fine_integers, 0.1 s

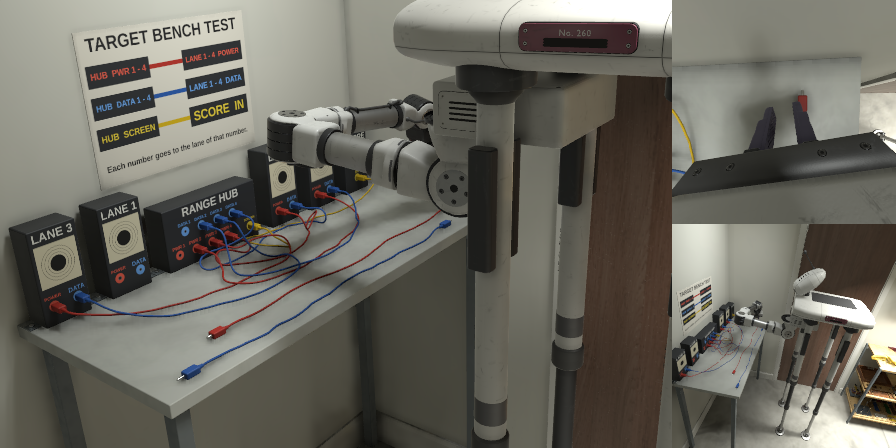R 569 -429 909, 9 -43 -90, -98 -18 0, 25. Base. Camera -333 999 1450, 61 -71 -35, -77 -63 -7
56947,-42855,90934,21613,-17959,5065,2487,0,0,0

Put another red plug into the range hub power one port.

55013,-43618,89680,20430,-19078,4804,2487,23,-7,2
